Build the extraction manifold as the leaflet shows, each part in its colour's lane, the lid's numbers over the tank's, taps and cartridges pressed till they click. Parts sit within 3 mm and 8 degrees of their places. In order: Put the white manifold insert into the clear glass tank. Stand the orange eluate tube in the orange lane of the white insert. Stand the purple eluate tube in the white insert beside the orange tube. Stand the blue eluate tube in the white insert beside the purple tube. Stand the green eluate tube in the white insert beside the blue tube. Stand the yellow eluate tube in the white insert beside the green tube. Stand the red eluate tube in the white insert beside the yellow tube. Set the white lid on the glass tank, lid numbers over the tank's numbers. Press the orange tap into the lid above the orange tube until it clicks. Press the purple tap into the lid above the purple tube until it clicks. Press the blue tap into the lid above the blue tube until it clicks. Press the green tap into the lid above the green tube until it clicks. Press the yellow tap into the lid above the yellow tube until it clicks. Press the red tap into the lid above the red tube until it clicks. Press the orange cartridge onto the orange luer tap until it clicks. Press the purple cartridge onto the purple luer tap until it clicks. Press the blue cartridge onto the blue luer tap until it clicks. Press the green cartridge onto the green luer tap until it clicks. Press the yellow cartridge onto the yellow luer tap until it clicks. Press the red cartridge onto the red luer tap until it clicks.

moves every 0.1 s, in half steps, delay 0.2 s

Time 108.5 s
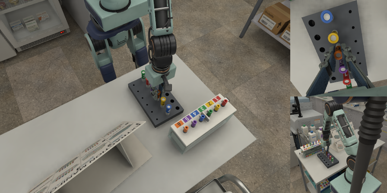C559 R514680360500600500414500449015e500544417

hold
hold
hold
R500476500
R501448498
R503422493
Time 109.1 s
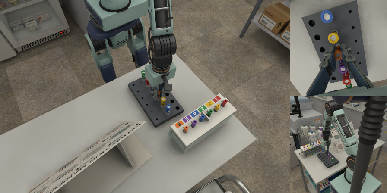C559 R514680360500600500414500449014e500544417

R508414482500506500500
R521426457502532501500
R534448434502560501500
R541466424500576500500
R539472423500580500500
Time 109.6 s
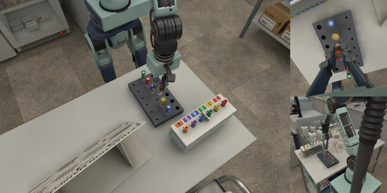C559 R516661356500600500409500459014e497538423

R536476429498578499500
R536478429498580499500
R536478429498580499500
R538474425498580499500
R539474423498574499500
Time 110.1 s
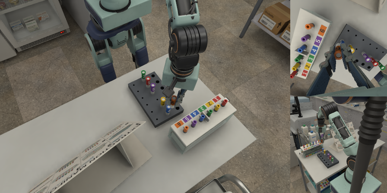C559 R528652333500600501408500538014e509554412

R537476427498566499500
R527492449498544499500
R515506472498522499500
R506506487
hold
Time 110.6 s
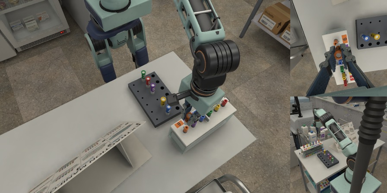C559 R536647317499600500441499581014e511570401

hold
hold
hold
hold
R499508502
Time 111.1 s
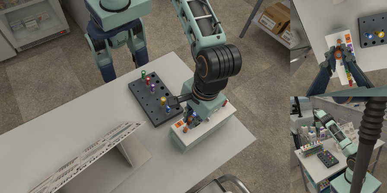C559 R537648315500600500444500583014e511572400

R499518502
R499526502502500501500
R499530502
R498544504504500502500
R498554504
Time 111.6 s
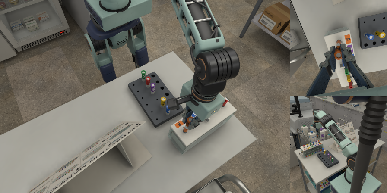C559 R537651316500600500444500583014e511573399

R498548504
R499544502
R500524500
R500504500502500501500
R500498500
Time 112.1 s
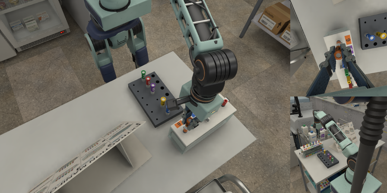C559 R537652316500600499444500583014e511573399

hold
hold
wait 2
R500496500
hold
hold
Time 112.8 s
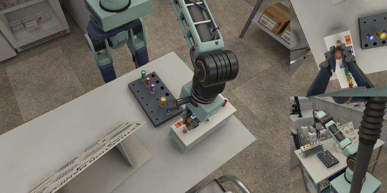C559 R537652316500600500444500583014e511573400

hold
R500498500500500500520
hold
hold
hold
R500496500
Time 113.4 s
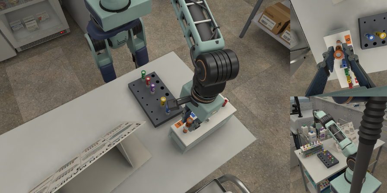C559 R537651316500600500444500583035e511573400

R500472500
R499444502
R495430511500498500500e496474514
R489438524500492500500e500458524
R479474543500474500500e503434547
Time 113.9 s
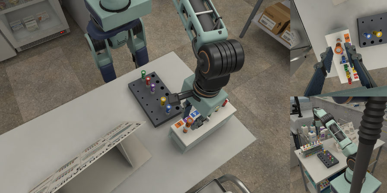C559 R536641316500600500443500582034e510569401

R465514563500452500500e500420564
R457540582502434501500e491418568
R454550589502424501500e481426562
R453554591502418501500
R453554591502416501500
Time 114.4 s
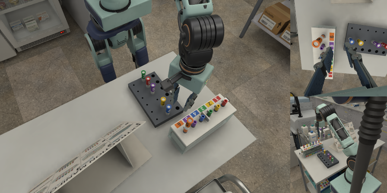C559 R527644334500600499411501546034e508549417

R453554591502416501500
R451554590502418501500
R453554591502424501500
R455552585502434501500
R466544566501454503500
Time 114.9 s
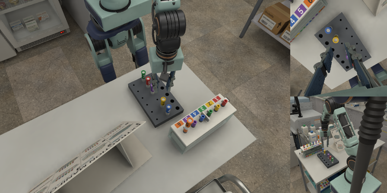C559 R514659359501600499404501471034e497536427

R478536540501476503500
R491522520502490501500
hold
hold
hold
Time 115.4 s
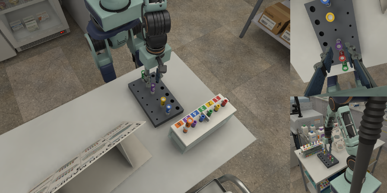C559 R509667369500600500414500449034e494534429

hold
hold
R498502499
hold
R500502500
hold
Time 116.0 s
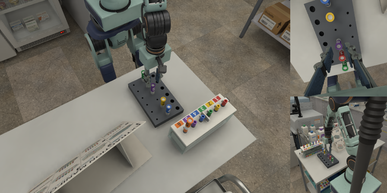C559 R509667369500600500414500450034e494534429

hold
hold
R500526500
R501552498500498500500
R501560498
R500552500500500500466
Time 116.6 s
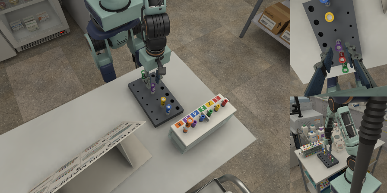C559 R509673369500600500414500449034e496536425

R499532502
hold
R500500500
R500500500
hold
